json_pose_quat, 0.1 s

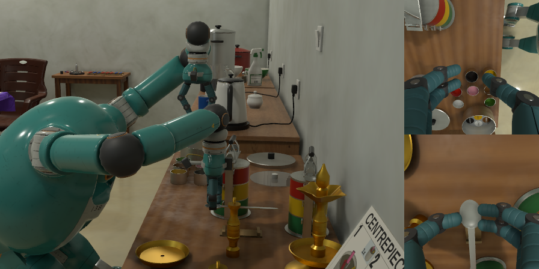R 513 -164 73, 1 0 -100, -14 99 0, 20, tips 0 -21 130, 12 16 131, -12 15 131. L 406 108 270, 0 0 -100, -100 -2 0, 30, tips 0 24 146, 12 -23 147, -12 -23 147. Base. Camera 748 -1404 557, -21 95 -23, 98 21 1
{"right": {"position": [0.513, -0.164, 0.073], "rotation": [0.004, -0.073, 0.997, -0.001], "gripper": 0.020, "thumb": [0.000, -0.021, 0.130], "index": [0.012, 0.016, 0.131], "middle": [-0.012, 0.015, 0.131]}, "left": {"position": [0.406, 0.108, 0.270], "rotation": [0.000, -0.713, 0.701, -0.002], "gripper": 0.030, "thumb": [0.000, 0.024, 0.146], "index": [0.012, -0.023, 0.147], "middle": [-0.012, -0.023, 0.147]}, "base": [0.000, 0.000, 0.000]}

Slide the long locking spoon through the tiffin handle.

{"right": {"position": [0.513, -0.165, 0.114], "rotation": [0.004, -0.138, 0.990, -0.001], "gripper": 0.005, "thumb": [0.000, -0.015, 0.127], "index": [0.012, 0.011, 0.129], "middle": [-0.012, 0.011, 0.129]}, "left": {"position": [0.405, 0.108, 0.270]}}
